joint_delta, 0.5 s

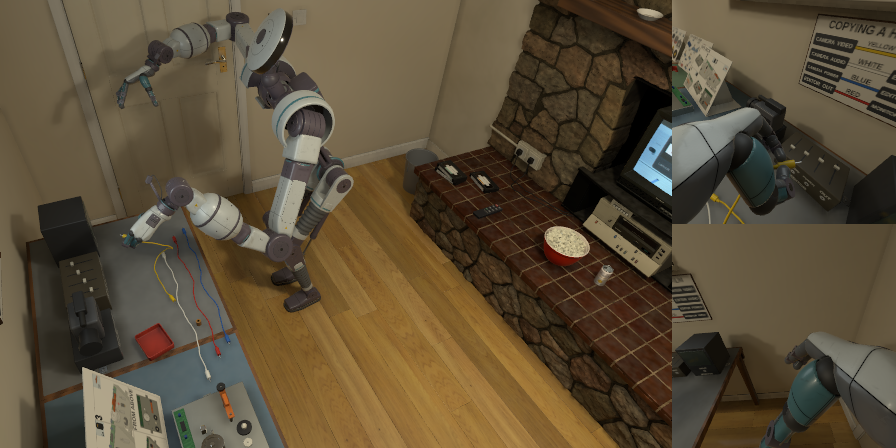R joints 86 99 -57 125 -90 41 -122, 600 -409 1108, 15 56 -82, 96 -27 -1, 119, tips 21 -14 152, 30 130 154, 6 130 154. L joints 51 23 -1 118 11 -91 77, 786 323 1005, 52 -41 -75, -57 -82 5, 0, tips 25 -41 133, 27 -68 136, 9 -55 81. Torso joints 439. Base. Camera 754 1659 2218, -37 -63 -68, -89 45 7

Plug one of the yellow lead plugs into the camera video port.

R499499500500499500501500t500500500i500500500m500500500 L485509536450420502522501t501494498i501506497m500499498 B500500500
